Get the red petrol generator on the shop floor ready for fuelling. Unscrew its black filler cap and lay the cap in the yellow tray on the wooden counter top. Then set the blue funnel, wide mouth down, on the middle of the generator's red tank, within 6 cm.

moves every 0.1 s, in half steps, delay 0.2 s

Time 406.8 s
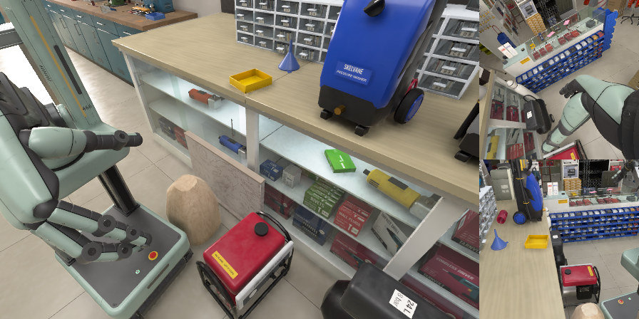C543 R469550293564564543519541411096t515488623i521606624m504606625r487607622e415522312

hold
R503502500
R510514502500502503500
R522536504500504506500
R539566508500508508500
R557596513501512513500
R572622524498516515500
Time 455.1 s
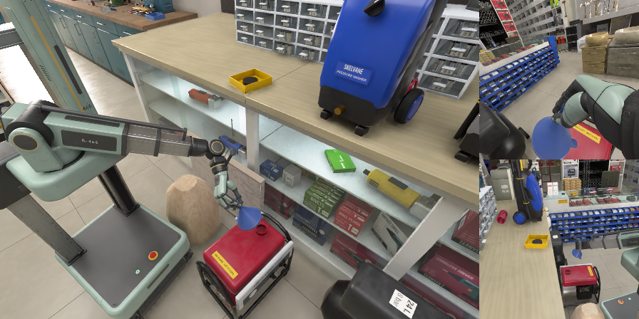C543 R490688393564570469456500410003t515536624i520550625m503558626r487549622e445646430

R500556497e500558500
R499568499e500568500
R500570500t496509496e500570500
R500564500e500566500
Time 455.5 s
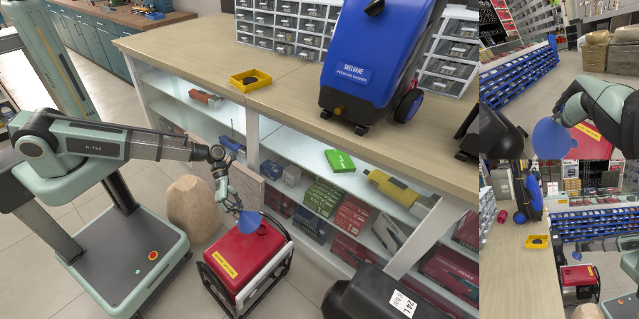C543 R490696393564570469456500410003t515536624i520550625m503558626r487549622e445653430

R500560500e500562500
R500556497e500558500
R500556497e500558500
R500558497e500560500
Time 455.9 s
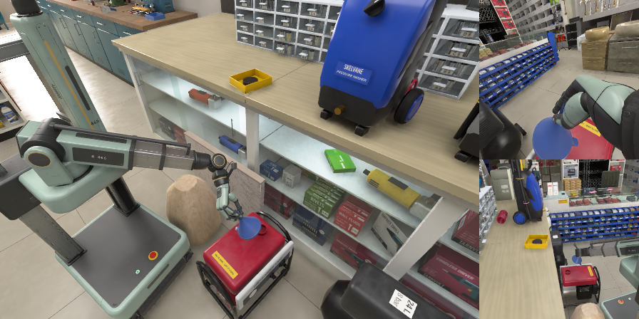C543 R490707393564570469456500410003t514536624i520550625m503558626r487549622e445665430

R500556500e500558500
R500558500e500560500
R500556500e500558500
R499556499e500558500
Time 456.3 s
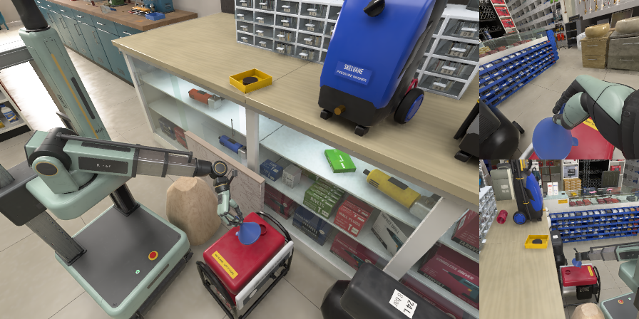C543 R490717393564570469456500410003t513536624i520550625m503558626r487549622e445675430

R499556499e500558500
R499556499e500558500
R501554499e501556501
R501548499t498509497e500552500
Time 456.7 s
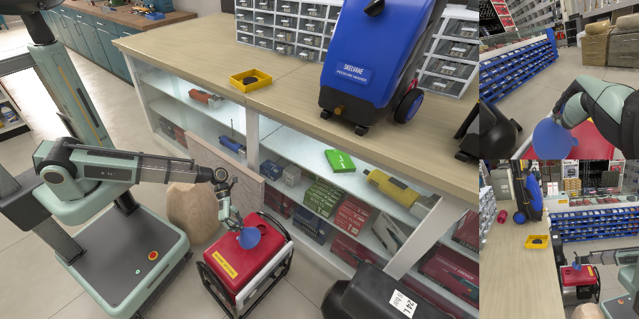C543 R490726393564570469456500410003t513536624i520550625m503558626r487549622e445684430

R501538499e500542500
R499526499
hold
hold
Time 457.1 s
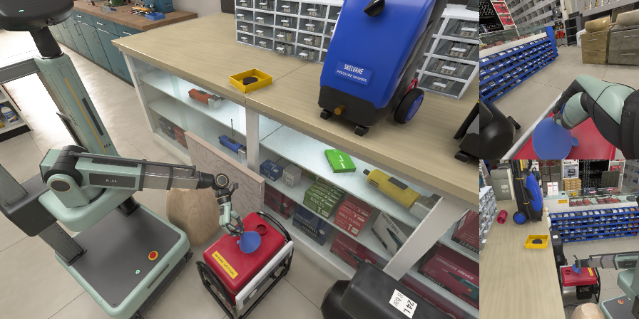C543 R490736393564570469456500410003t514536624i520550625m503558626r487549622e445693430

hold
hold
hold
hold
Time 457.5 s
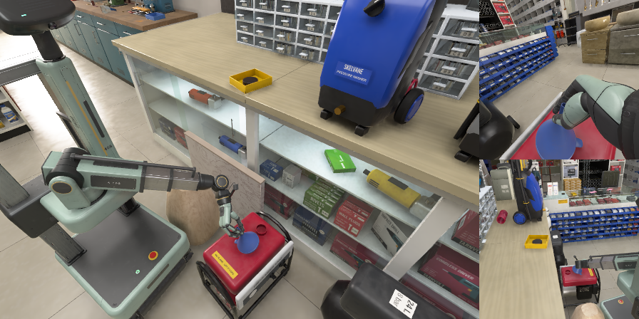C543 R490737393564570469456500410003t514535624i520550625m503557625r487549622e445695430

R501502499500500503500
R501502499500500508500
R501504499499500514500
R501506499500500518500
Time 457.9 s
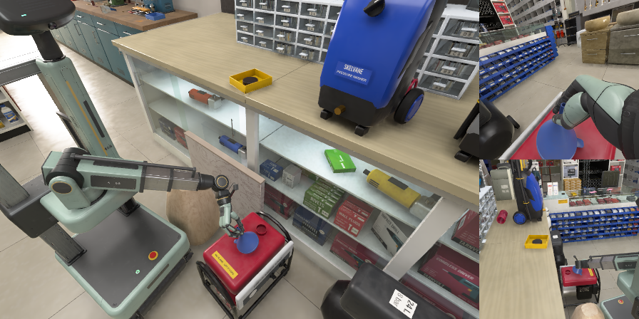C543 R490737393564571469456500410004t514535624i520550625m503557625r487549622e445695430

R503508500502500520500
R504508499502500520500
R504506499500500521500
R503506497500500521500
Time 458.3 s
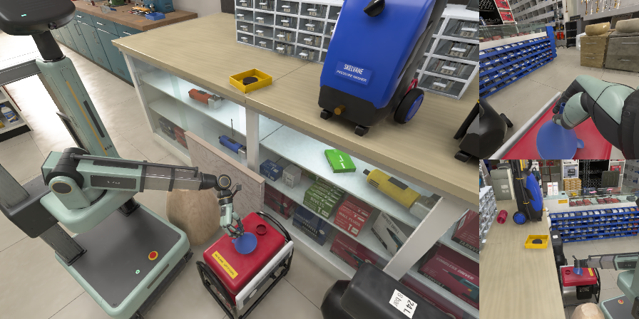C543 R490738393558576469456496410004t514535624i520550625m503557625r487549622e448694430

R503506500500500521500
R501508499500500521500
R503508500502500520500
R503508497
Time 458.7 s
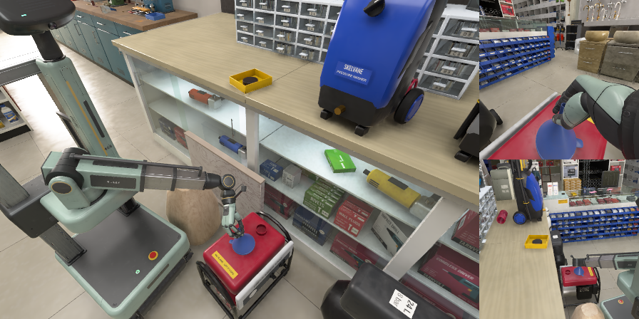C543 R490740393548582469457491410004t514535624i520550625m503557625r487549622e453694430

R501508499
R500508497
R499508499
R499508499
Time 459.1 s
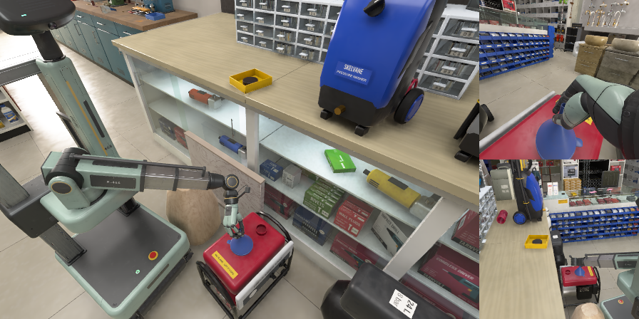C543 R490742393539587470458488410004t514535624i520550625m503557625r487549622e456694430

R500508500
R501498499
hold
hold
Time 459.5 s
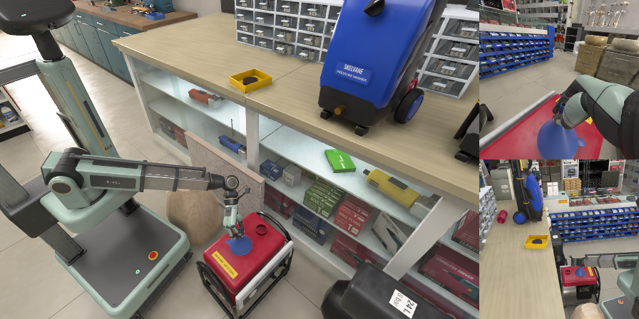C543 R490742393539587470458487410004t514535624i520550625m503557625r487549622e456695430

hold
Rt499509497i500498499
hold
Rt499505499i500499500m501496498
R499498501t499500500i500501500m500499500
R499496501t500499500i500501500m500501500r500501500
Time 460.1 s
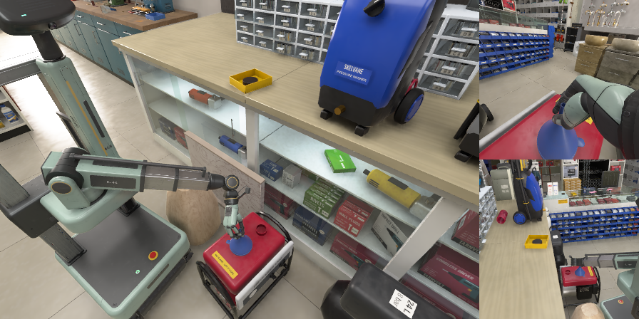C543 R491742393539587470458488410003t514535624i520550625m503557625r487549622e456695430

Ri500501500
R497492500t500500499i500502500m500501499r500502500
R494488503t500499499i500502500r500502500
R490472507t500495500i500506500m500505500r500506500
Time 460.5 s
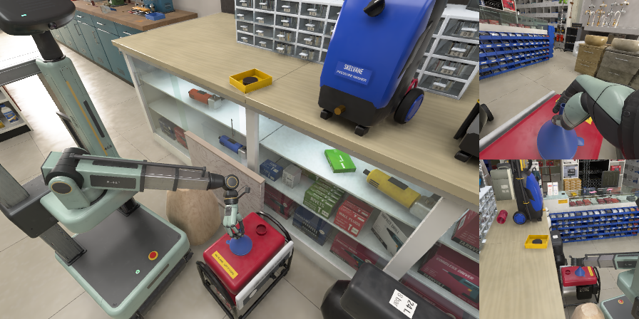C543 R490742393539587470458488410007t514533624i520551625m503559625r487550622e456694430

R485454511t500492500i500512500m500508500r501507500
R482430513t501490501i500515501m501510501r500516500
R481410515t501490501i500515501m501509501r500518500
R484400512t501494500m501506500
